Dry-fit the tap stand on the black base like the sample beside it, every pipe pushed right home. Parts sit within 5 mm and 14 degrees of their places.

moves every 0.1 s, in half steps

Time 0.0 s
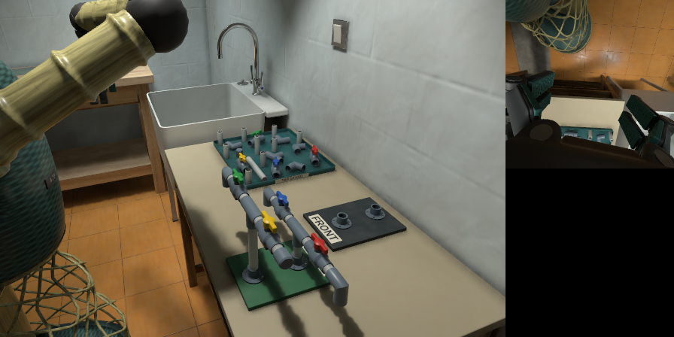C529 R383584527500600500487500599112e456518432

hold
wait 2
Re501494502
R500502500e502490503
Re503488505
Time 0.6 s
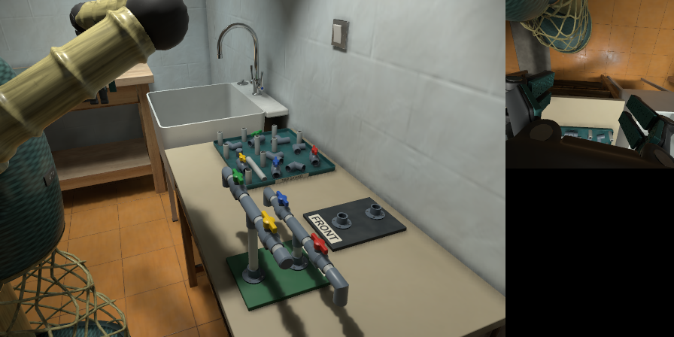C529 R383584527500600500487500599112e456517432

Re505488504
Re505484504
Re503480505
Re504478507
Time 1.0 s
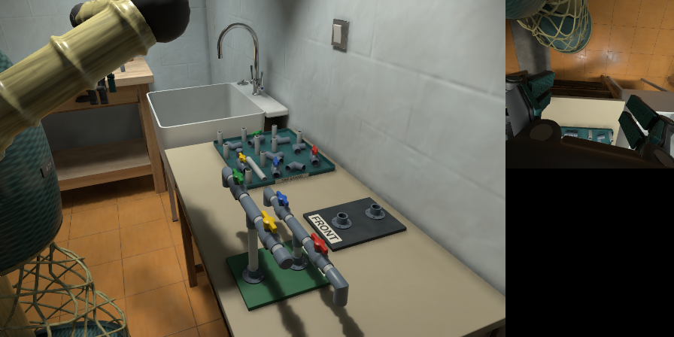C529 R383584526500600500487500599112e457514433

Re504478507
Re504478507
Re504478507
Re504476507
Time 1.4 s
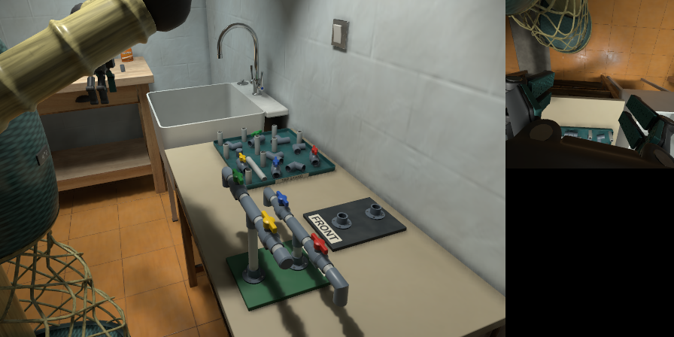C529 R383584527500600500487500599112e457509435

Re504476507
Re504476507
Re505478509
Re503476510
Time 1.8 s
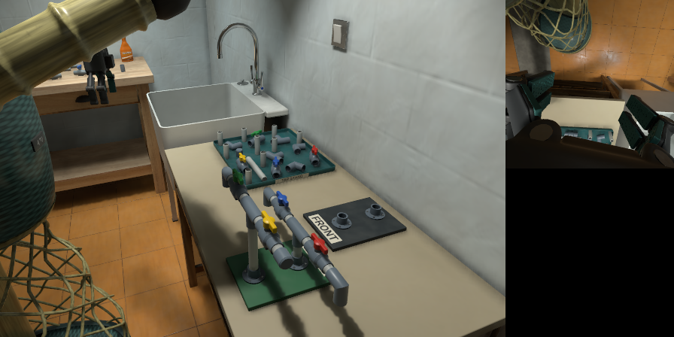C529 R383584527500600500487500599112e458504436

Re502474508
Re502476508
Re502478508
R499498498e502478508
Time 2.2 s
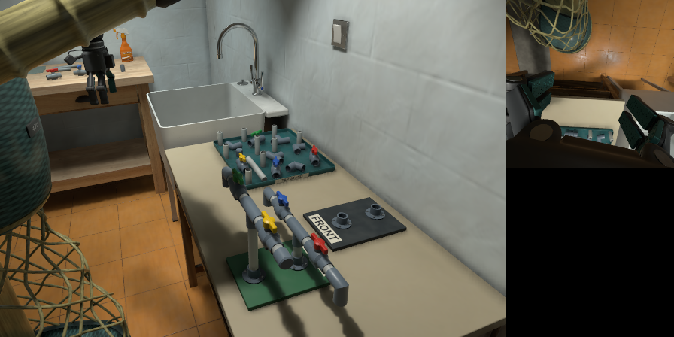C529 R383584527500600500487500599112e459499438

Re502478508
Re501478509
Re501478509
Re501482506
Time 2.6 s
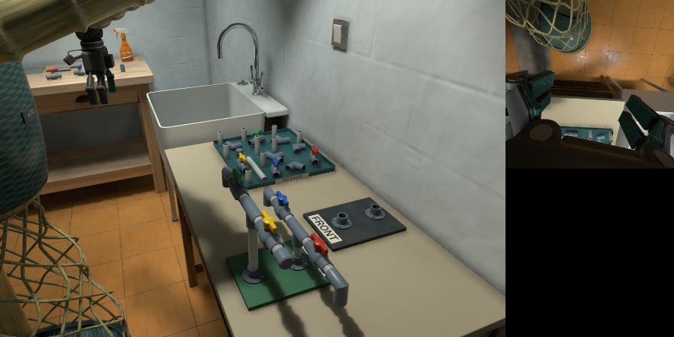C529 R383584526500600500487500599112e459494440

R500498500e500488504
Re502494503
hold
hold
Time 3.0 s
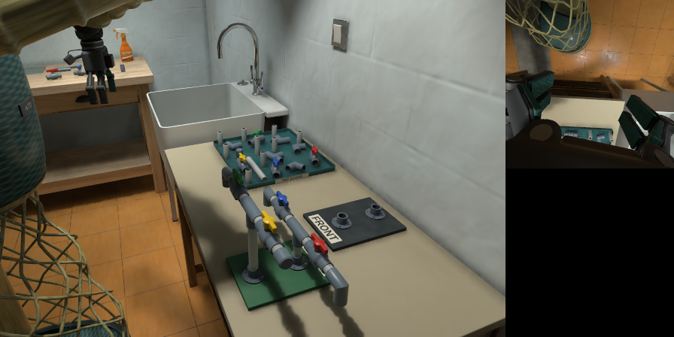C529 R383584526500600500487500599112e459492441

hold
hold
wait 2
B500500504
B500500512
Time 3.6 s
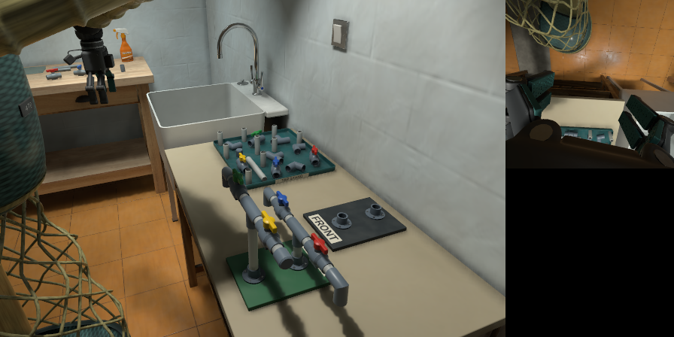C529 R382584527500600500487500599112e459492441

B500500522
B500500532
B500500541
R498500501 B500500550
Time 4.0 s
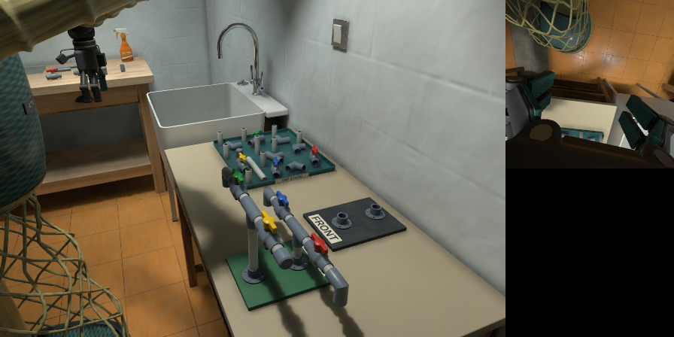C529 R374584531500600500478500598112e458493453

B500500558
R497500502 B500500564
B500500570
B500500575
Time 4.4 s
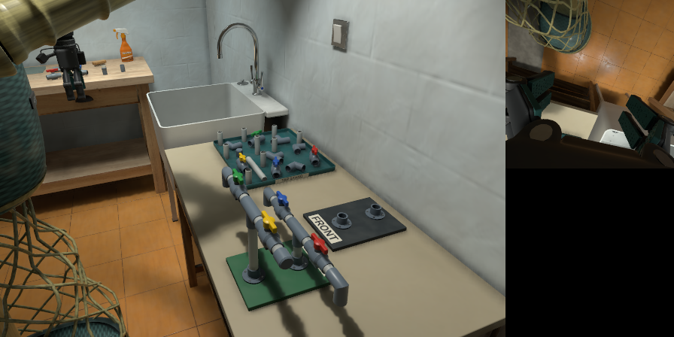C529 R354584538500600500460500592112e451493477

B500500579
B500500581
B500500582
B500500581
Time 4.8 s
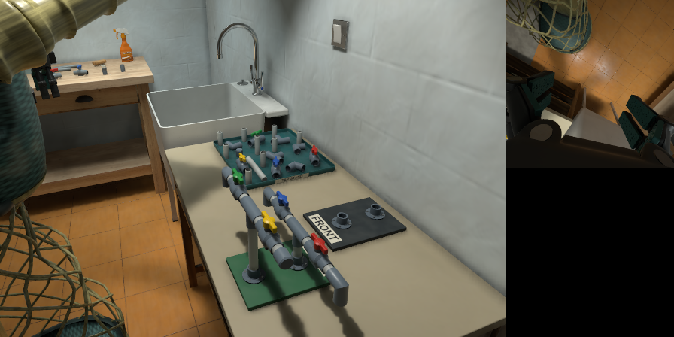C529 R327584541500600500439500580112e436493505

B500500580
B500500576
B500500572
B500500567
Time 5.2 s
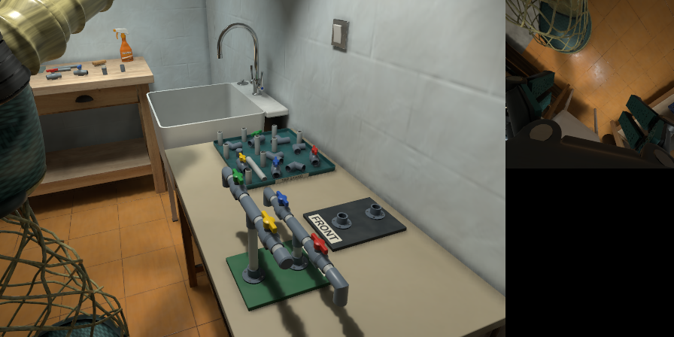C529 R302584539500600500423500563112e416492529

B500500561
B500500554
B500500545
R502498499 B500500536
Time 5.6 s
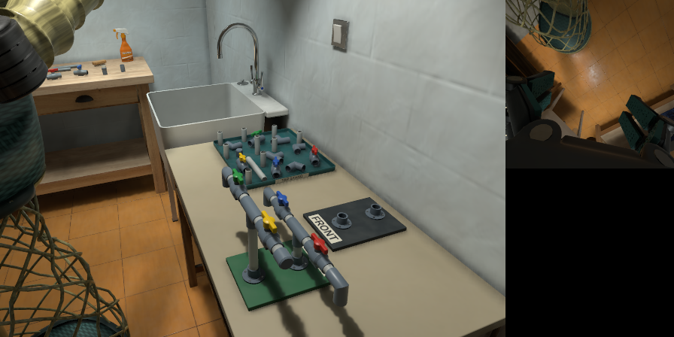C529 R285584533500600500413500550112e399492542

R503498501 B500500527
B500500516
R503500501 B501500507
B508500501
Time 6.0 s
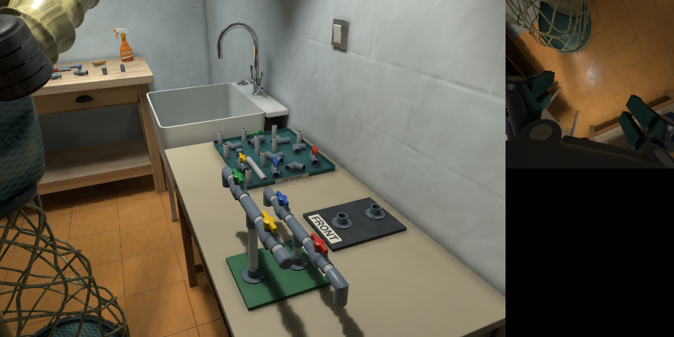C529 R279584531500600500411500545112e393492546

B521500500
B535500500
B547500500
B554500501
